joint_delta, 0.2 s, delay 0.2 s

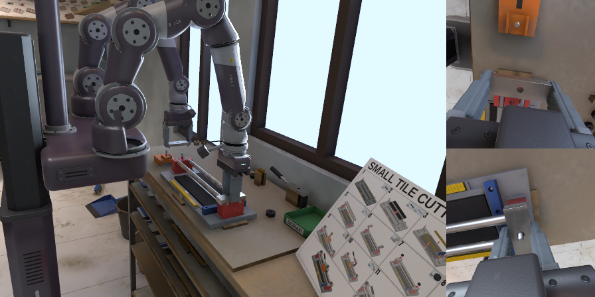R joints 11 12 43 110 -1 15 -10, 344 -243 96, 0 0 -100, -1 -100 0, 29. L joints -4 7 41 110 -3 21 94, 355 173 126, 1 2 -100, 100 -4 1, 80. Torso joints 750. Base. Camera -117 -946 497, 49 82 -30, 86 -50 6

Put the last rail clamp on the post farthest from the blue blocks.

R501501501500502498497471 L389500490497520518606490 B500500500
